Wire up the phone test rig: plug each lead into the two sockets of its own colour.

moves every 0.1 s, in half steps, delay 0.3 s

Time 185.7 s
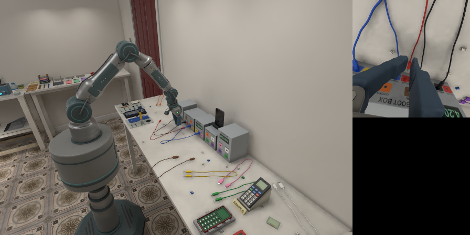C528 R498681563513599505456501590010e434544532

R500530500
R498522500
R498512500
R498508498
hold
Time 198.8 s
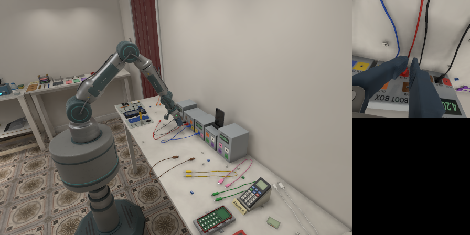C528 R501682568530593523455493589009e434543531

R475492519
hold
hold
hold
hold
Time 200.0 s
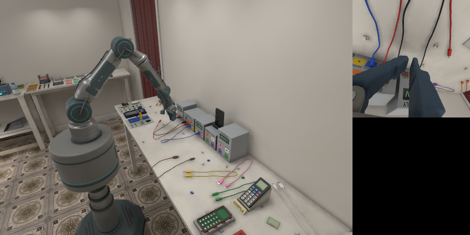C528 R489676576515594531438484577009e429538530

R461498533502474514514
R424498566504448526500
R405498583501432532500
R406502579499434531500
R420512568498444527500
R434526554498456523500
R453536536498470514500
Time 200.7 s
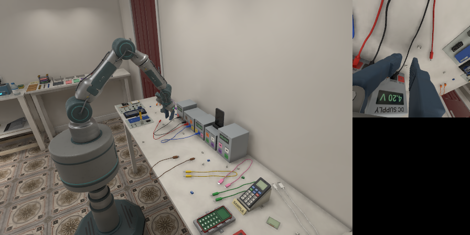C528 R477676586493594534422474556023e430541535

R471536523499482508500
R485522509
hold
R498498498500500500500
hold
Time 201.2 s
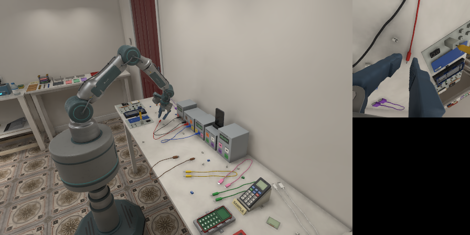C528 R463683599467591524412461528023e433552546

hold
R494514501500500500488
R488530502
R489536504
R490528504
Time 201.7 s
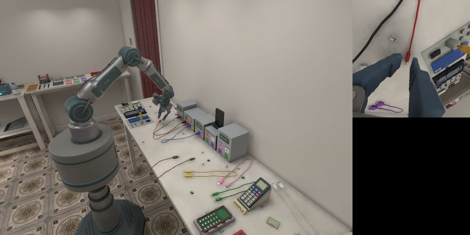C528 R463684599466591524412461527023e433553547

R494520503
R494516503
R496512503
R496510501
hold
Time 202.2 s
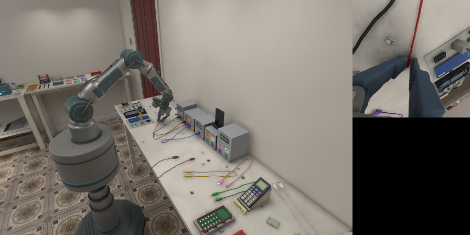C528 R461691600466591524412460528011e434558550

hold
R496510501502500500497
hold
R496510501502500500497
hold
hold
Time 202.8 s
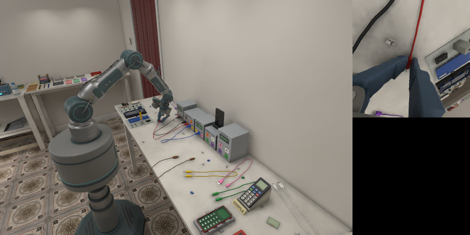C528 R461692601467591524412461528010e435558550

hold
R496504501
R496496501
R496482501
R496464501
R498460498
hold
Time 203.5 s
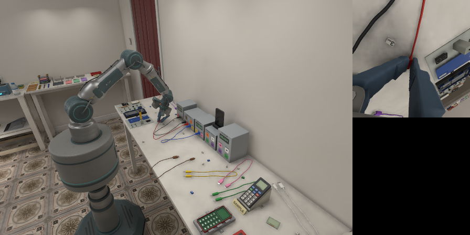C528 R461692601467591524412461528007e435558550

R500492498
hold
hold
hold
hold
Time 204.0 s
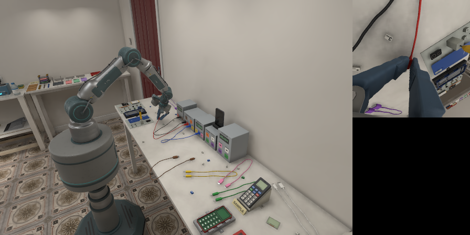C528 R460687601467591524412461527007e433554549

R501472494500502500500
R504446487499506496500
R508430485496516490500
R508432485494524487500
R514438485493532485500
R522444484491534485500
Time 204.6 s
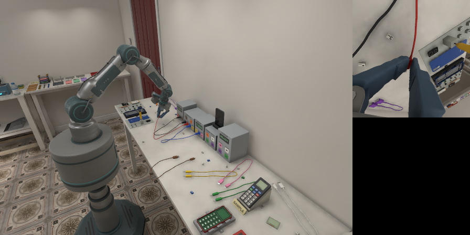C528 R461680599469592525412463530007e431551547

R533458482491536485500
R544472484491536485500
R551492487490536488500
R552508495490536490500
R548522506488536490500
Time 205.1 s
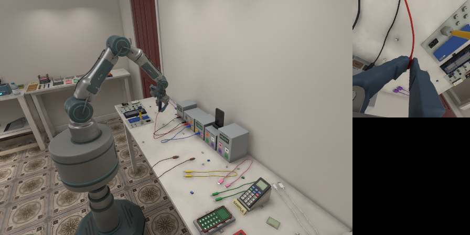C528 R467667596488596524421476556007e421537540

R541530515488536488500
R534538523486534488500
R533544525486532488500
R531548525488526492500
R530550521491520493500
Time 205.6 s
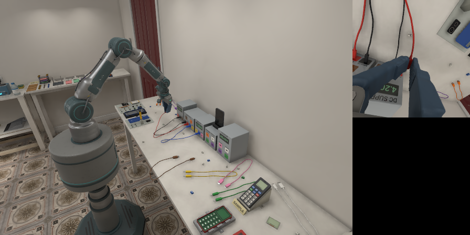C528 R479672597504599516441490580007e423540543

R527546516
R522538512
R513520504
R504506499
hold
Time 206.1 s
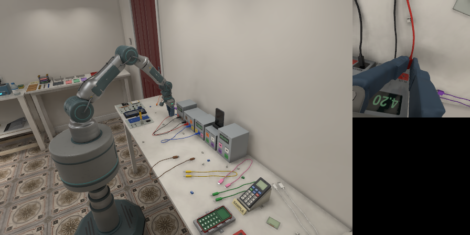C528 R487684603511599506455500589007e427552553

R500496498500500498500
hold
hold
hold
hold
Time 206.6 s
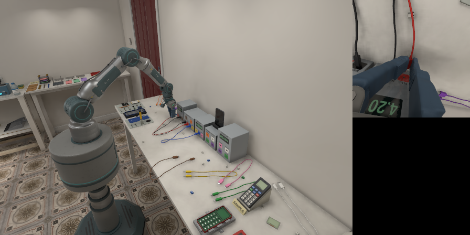C528 R488686603512599506455500589007e429555554

hold
R499496496
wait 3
R509496505499500506500
R520494509496500511500
R524494510
R517498507
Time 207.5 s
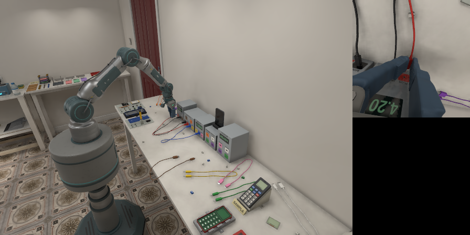C528 R488686603512599506455500589007e429555554

R511496504
R509498503
R513500504503500493500
R513502504505500491500
R511500502505500491500
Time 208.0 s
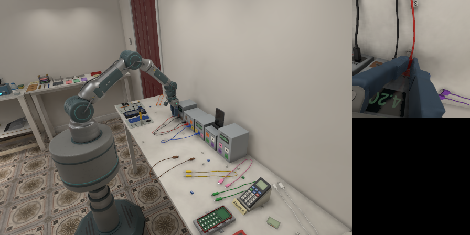C528 R492686605507600504455500589007e432560555

hold
hold
R502498500502500498507
R500496498
R497496496500500500500
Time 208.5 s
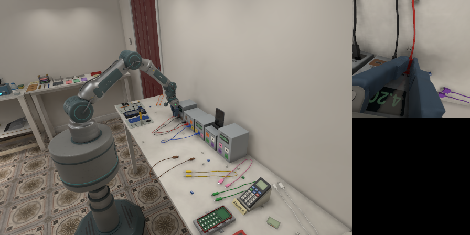C528 R494686606511599506455500589007e432560555

R495496495
R493496495
R489498494502500498500
R471500487510502488500
R458502479519502479500
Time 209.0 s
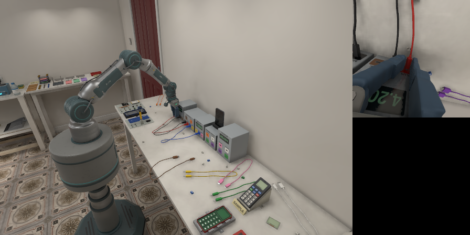C528 R494686606511599506455500589014e431559555

R466504477524504472500
R489510486524504474500
R501510496518502485500
hold
hold
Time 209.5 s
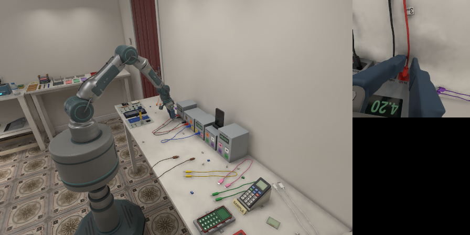C528 R488687604521597514455497589014e426551553

hold
hold
R498498498500500498494
R500498498
R506498501
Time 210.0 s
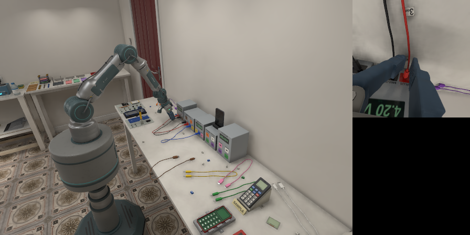C528 R488688603530593523456492590014e426550552

R515496504
R519494507
R524490512
R531486515
R535484516
